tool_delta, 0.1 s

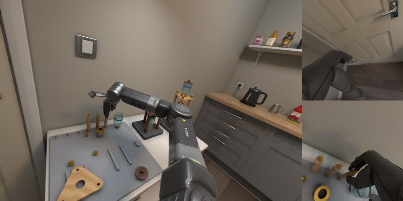R -180 395 600, 0 100 1, -46 -1 89, 13, tips 16 33 125, 21 62 126, 4 59 127, -10 40 66, -21 39 60. L -441 116 0, 0 100 0, 92 0 -38, 96, tips 15 12 123, 21 -106 124, 4 -106 125, -13 -107 122, -28 -104 102. Base. Head -68 17. Camera 499, 9 37 92, 97 -23 0

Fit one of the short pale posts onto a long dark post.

R500500500500500500487t499503499i500497500m501494498r500500501l501500500 L500500500 B500500500 E501500
